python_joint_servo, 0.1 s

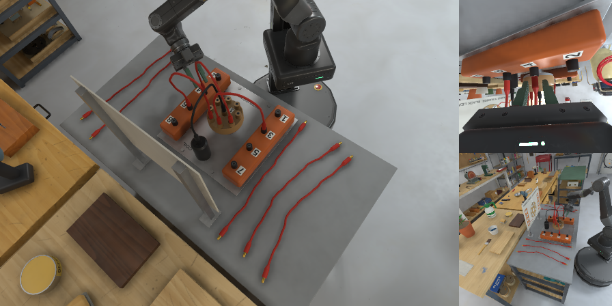R joints 84 38 77 55 88 61, 255 -440 107, 79 31 -53, -36 93 0, 28. Torso joints 342. Base. Camera 970 -370 981, -43 -2 -90, 17 98 -10
arm.servo_j([1.460, 0.660, 1.350, 0.962, 1.542, 1.066])
arm.gripper.move(0.028)
torso.move(0.342)
base.move(0.000, 0.000, 0.000)

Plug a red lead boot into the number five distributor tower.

arm.servo_j([1.484, 0.624, 1.357, 0.905, 1.577, 1.005])
arm.gripper.move(0.021)
